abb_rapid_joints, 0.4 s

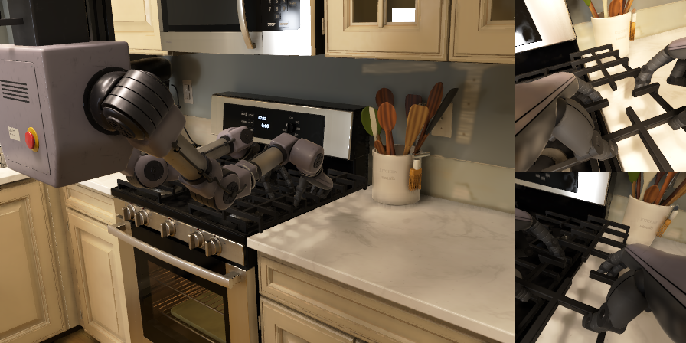R joints 41 -16 59 6 -60 13, 696 -37 93, -1 44 -90, 100 2 -1, 64, tips 15 9 124, 24 88 125, 5 88 126, -12 43 56, -28 40 51. L joints 39 -13 62 8 -62 13, 693 64 93, -1 -44 -90, -100 -1 2, 64, tips 15 -10 125, 24 -90 127, 5 -88 126, -12 -43 55, -28 -40 51. Torso joints 582. Base. Camera -511 -1096 651, 66 69 -28, 71 -70 -5
T_ROB_R: MoveAbsJ [40.6,-15.7,58.6,6.2,-59.9,12.7], vmax, fine, tool0;
T_ROB_R: g_MoveTo 64.3;
T_ROB_R: Set_thumb [14.8,8.9,124.4];
T_ROB_R: Set_index [24.3,88.4,125.5];
T_ROB_R: Set_middle [5.0,88.0,125.6];
T_ROB_R: Set_ring [-11.8,42.8,55.8];
T_ROB_R: Set_little [-27.7,40.1,51.2];
T_ROB_L: MoveAbsJ [39.2,-13.4,62.0,7.6,-62.0,13.4], vmax, fine, tool0;
T_ROB_L: g_MoveTo 63.9;
T_ROB_L: Set_thumb [15.0,-10.2,124.6];
T_ROB_L: Set_index [24.4,-90.3,127.1];
T_ROB_L: Set_middle [5.0,-88.0,125.8];
T_ROB_L: Set_ring [-11.8,-43.4,55.3];
T_ROB_L: Set_little [-27.7,-40.0,51.0];
Set_torso [581.9];
Set_base [0.0,0.0,0.0];

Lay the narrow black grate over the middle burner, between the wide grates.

T_ROB_R: MoveAbsJ [40.8,-15.5,58.8,6.4,-59.9,12.3], vmax, fine, tool0;
T_ROB_R: g_MoveTo 49.8;
T_ROB_R: Set_thumb [17.4,41.8,118.3];
T_ROB_R: Set_index [22.3,68.6,124.3];
T_ROB_R: Set_middle [5.0,70.3,122.3];
T_ROB_R: Set_ring [-11.7,42.8,55.7];
T_ROB_R: Set_little [-27.5,40.2,51.2];
T_ROB_L: MoveAbsJ [39.2,-13.6,62.1,7.3,-61.3,13.4], vmax, fine, tool0;
T_ROB_L: g_MoveTo 48.9;
T_ROB_L: Set_thumb [18.4,-42.3,118.6];
T_ROB_L: Set_index [23.5,-80.9,127.9];
T_ROB_L: Set_middle [5.0,-67.6,121.3];
T_ROB_L: Set_ring [-11.6,-43.5,55.2];
T_ROB_L: Set_little [-27.3,-39.3,51.7];
Set_base [-1.1,76.4,0.0];
